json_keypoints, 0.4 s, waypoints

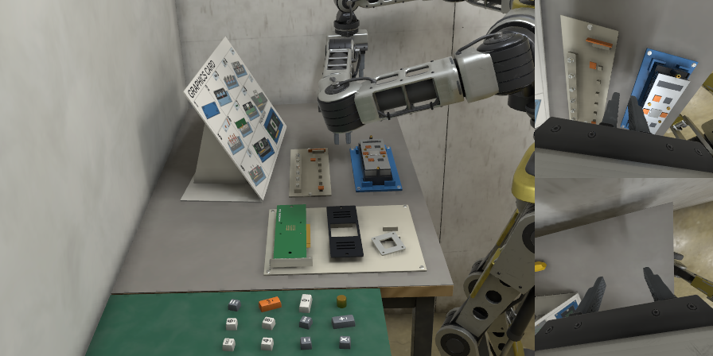R 560 -214 121, 0 0 -100, -88 -48 0, 67. L 435 86 71, -6 11 -99, -88 -48 0, 17. Base. Camera -186 1391 722, 48 -75 -46, -86 -51 -7
{"right": {"points": [559.7, -214.2, 240.7, 598.1, -193.7, 120.8, 521.9, -234.9, 120.6]}, "left": {"points": [441.7, 73.1, 190.2, 418.6, 77.0, 71.1, 450.9, 94.8, 71.1]}, "base": [0.0, 0.0, 0.000]}

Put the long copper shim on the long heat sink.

{"right": {"points": [559.7, -214.6, 240.6, 598.1, -193.7, 120.8, 521.9, -234.9, 120.5]}, "left": {"points": [534.5, 30.0, 168.3, 504.4, 46.6, 51.8, 536.7, 64.2, 51.8]}, "base": [-0.1, 0.0, 0.000]}
